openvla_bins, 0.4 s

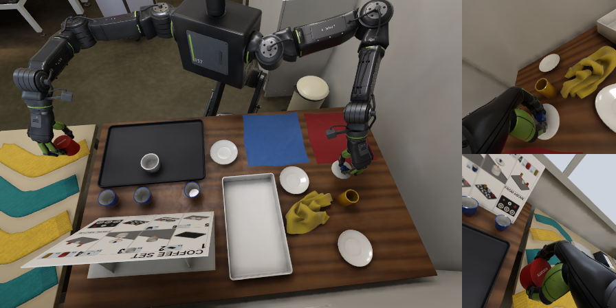R -588 -34 743, -1 45 89, -17 88 -45, 50, tips 15 12 124, 24 76 125, 5 78 125, -10 43 56, -22 42 51. L 417 51 772, -1 44 90, -42 -82 40, 9, tips 15 -33 124, 24 -57 125, 6 -55 125, -10 -42 56, -22 -41 51. Base. Camera 802, 1 -44 -90

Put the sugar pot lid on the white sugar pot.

128 128 128 128 128 128 92 128 128 128 128 128 128 128 128 128 128 128 128 128 128 128 83 120 112 128 137 145 0 128 128 128 128 128 128 128 128 128 128 127 127 128 128 128 128 128 128
